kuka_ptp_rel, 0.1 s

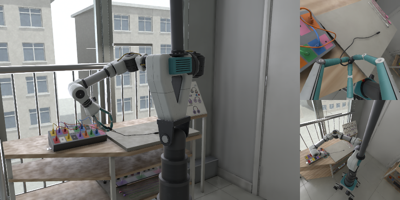R joints 97 -2 -116 71 -87 102 66, 488 -20 106, -5 -60 -80, -99 -5 10, 12, tips 0 -9 199, 16 8 200, -8 5 199. Torso joints 344. Base. Camera -628 870 533, 65 -74 -18, -75 -66 -1

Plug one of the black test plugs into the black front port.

PTP_REL {A1 1.22, A2 1.07, A3 1.19, A4 2.15, A5 -0.89, A6 -1.92, A7 2.44}
GRIP(0.6)
